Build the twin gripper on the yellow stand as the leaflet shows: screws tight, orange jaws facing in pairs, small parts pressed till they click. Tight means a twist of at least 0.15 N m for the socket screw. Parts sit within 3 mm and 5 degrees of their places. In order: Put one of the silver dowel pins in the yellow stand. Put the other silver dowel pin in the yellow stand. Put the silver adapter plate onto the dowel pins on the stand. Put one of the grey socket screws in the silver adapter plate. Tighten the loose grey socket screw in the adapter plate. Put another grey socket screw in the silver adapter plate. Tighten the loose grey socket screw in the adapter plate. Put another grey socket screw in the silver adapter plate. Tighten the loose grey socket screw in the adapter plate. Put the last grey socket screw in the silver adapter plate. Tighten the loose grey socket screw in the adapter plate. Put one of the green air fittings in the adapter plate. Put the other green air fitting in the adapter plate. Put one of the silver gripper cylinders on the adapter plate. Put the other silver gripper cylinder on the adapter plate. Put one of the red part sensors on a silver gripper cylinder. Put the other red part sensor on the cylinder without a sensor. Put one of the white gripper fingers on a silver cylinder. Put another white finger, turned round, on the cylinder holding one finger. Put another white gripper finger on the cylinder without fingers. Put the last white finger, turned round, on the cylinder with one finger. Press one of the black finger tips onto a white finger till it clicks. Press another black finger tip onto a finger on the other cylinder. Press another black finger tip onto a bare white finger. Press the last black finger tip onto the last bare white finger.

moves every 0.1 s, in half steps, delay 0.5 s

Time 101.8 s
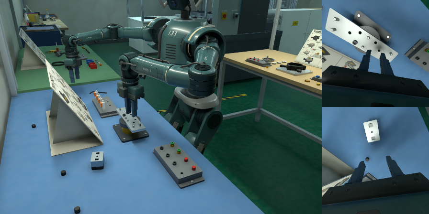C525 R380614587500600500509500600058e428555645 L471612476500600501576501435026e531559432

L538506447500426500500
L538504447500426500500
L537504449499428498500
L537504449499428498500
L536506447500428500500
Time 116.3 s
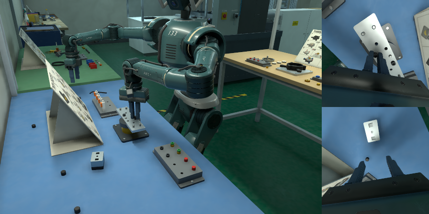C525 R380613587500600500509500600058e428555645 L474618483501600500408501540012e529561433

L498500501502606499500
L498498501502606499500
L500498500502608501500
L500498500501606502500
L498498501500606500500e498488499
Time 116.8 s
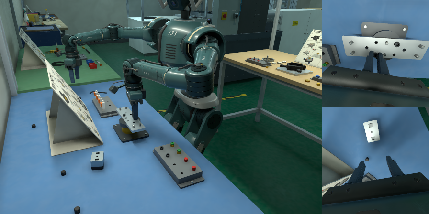C525 R380614587500600500509500600058e428555645 L474618483501600500484500599012e529560432

L498498501500608500500
L498498501500608500500
L498498501500606500500
L498498501502606499500
L498498501502606499500
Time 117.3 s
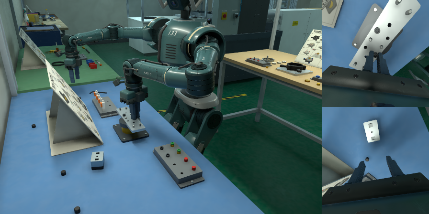C525 R380614587500600500509500600058e428555645 L474618483501600501568499573012e529559432

L498498501500606500500e499488498
L498498501500606500500
L498498501500606500500
L498498501502606499500
L498498501502608499500
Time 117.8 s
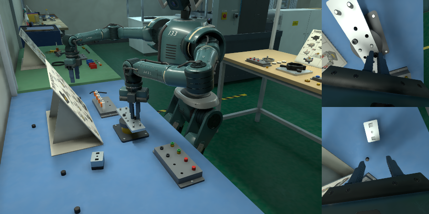C525 R380613587500600500509500600058e428555645 L474618483501600500596499471012e529558432

L498498501502608501500
L498498501501606502500e500490500
L498498501501582502500
L498498501500540500500
hold
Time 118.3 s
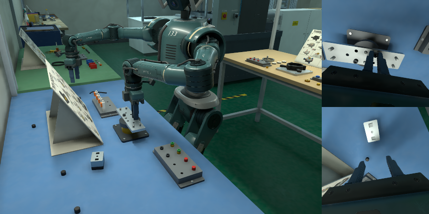C525 R380613587500600500509500600058e428555645 L474618483502600500528500404012e528557432

hold
L498498501501498502514
L498498501501498502505
hold
L502500499
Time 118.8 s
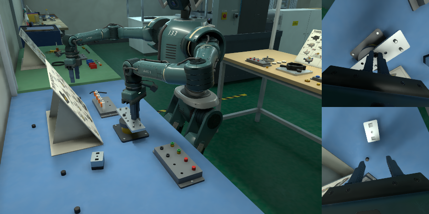C525 R380614587500600500509500600058e428555645 L474618483501600500451500413012e528555432

L502500499499492498500
L500500500500456500500
L500500500500416500500
L502500499500396500500
L500500500500394500500
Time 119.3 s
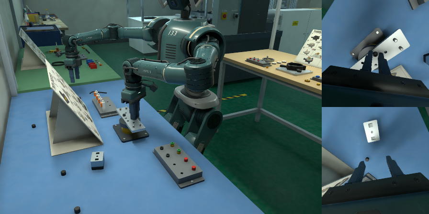C525 R380614587500600500509500600058e428555645 L473618483500600500451500413017e528555432

L500502500500394500500e500500500
L500500500498394501500
L500500500498394501500
L500500500500394500500
L500500500500394500500
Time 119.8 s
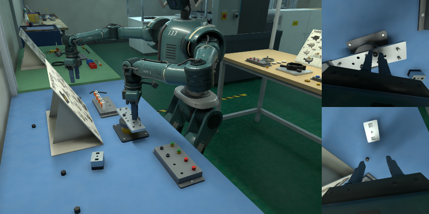C525 R380614587500600500509500600058e428555645 L474618483501600500502500400017e529557432

L500500500500394500500e500498500
L500500500500394500500
L500500500498394501500
L500500500498394501500
L500500500500394500500
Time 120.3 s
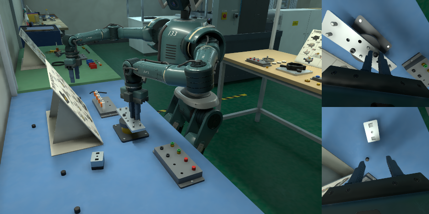C525 R380614587500600500509500600058e428555645 L474618483501600500586499449017e529558432

L500500500500394500500e500500500
L500500500500394500500
L500500500500392500500
L500500500500392500500
L500500500498394501500e498500501
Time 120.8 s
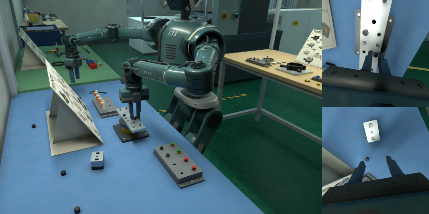C525 R380614587500600500509500600058e428555645 L474618483501600500593499536017e529559432

L500500500498396501500
L500500500500394500500
L500500500500394500500
L500500500500394500500
L500500500500394500500e500498500
